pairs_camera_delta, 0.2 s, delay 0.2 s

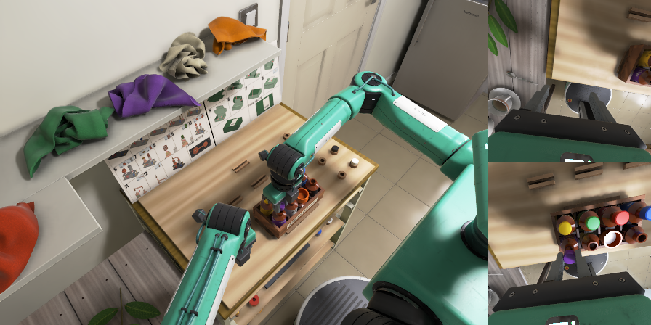R 108 127 921, 3 62 79, 73 -55 40, 23. L -25 250 783, 3 62 79, 73 -55 40, 80. Base. Camera 953, -3 -62 -79

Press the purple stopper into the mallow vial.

R: position x=+1 y=+12 z=+15 rotation rx=+0.6 ry=-0.2 rz=+0.1 grip=-11 | L: position x=+0 y=+0 z=+0 | base forward=+0 left=+0 turn_left=+0.0
